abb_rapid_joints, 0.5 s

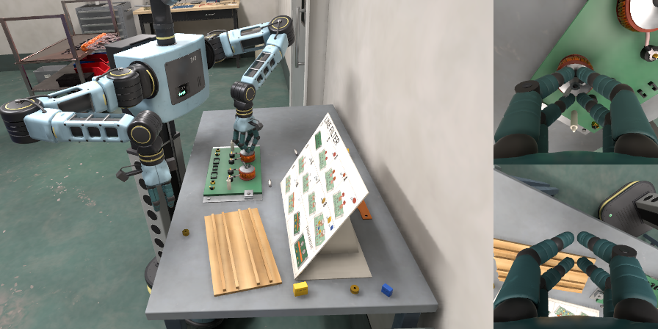R joints 87 108 -90 133 -91 87 62, 300 -400 151, 0 0 -100, -81 59 0, 3, tips 19 -9 131, 19 9 131, -19 9 131, -19 -10 131. L joints 106 30 -125 134 -99 62 -8, 285 85 68, 0 0 -100, -36 -93 0, 2, tips 19 9 131, 19 -9 131, -19 -8 130, -19 9 131. Torso joints 747. Base. Camera 882 -922 713, -44 73 -53, 87 48 -6
T_ROB_R: MoveAbsJ [86.9,107.7,-90.2,133.4,-91.3,87.1,62.1], vmax, fine, tool0;
T_ROB_R: g_MoveTo 2.6;
T_ROB_R: Set_thumb [18.7,-9.3,130.9];
T_ROB_R: Set_index [18.6,9.4,131.3];
T_ROB_R: Set_middle [-18.6,9.1,131.1];
T_ROB_R: Set_ring [-18.6,-9.7,131.0];
T_ROB_L: MoveAbsJ [105.7,29.5,-124.5,134.4,-99.1,61.7,-8.1], vmax, fine, tool0;
T_ROB_L: g_MoveTo 1.6;
T_ROB_L: Set_thumb [18.9,8.6,131.1];
T_ROB_L: Set_index [18.6,-9.2,131.2];
T_ROB_L: Set_middle [-18.6,-8.2,130.4];
T_ROB_L: Set_ring [-18.6,8.8,131.0];
Set_torso [746.8];
Set_base [0.0,0.0,0.0];

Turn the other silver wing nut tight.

T_ROB_R: MoveAbsJ [86.9,107.6,-90.2,133.4,-91.4,87.1,62.1], vmax, fine, tool0;
T_ROB_R: g_MoveTo 2.9;
T_ROB_R: Set_thumb [18.7,-9.5,131.0];
T_ROB_R: Set_index [18.6,10.0,130.7];
T_ROB_R: Set_middle [-18.6,9.3,131.0];
T_ROB_R: Set_ring [-18.6,-9.4,130.9];
T_ROB_L: MoveAbsJ [106.0,29.0,-124.7,134.0,-98.4,61.5,-18.3], vmax, fine, tool0;
T_ROB_L: g_MoveTo 3.5;
T_ROB_L: Set_thumb [18.0,10.6,131.8];
T_ROB_L: Set_index [18.6,-8.9,131.0];
T_ROB_L: Set_middle [-18.6,-11.2,131.4];
T_ROB_L: Set_ring [-18.6,9.1,131.2];
Set_base [0.1,0.0,0.0];
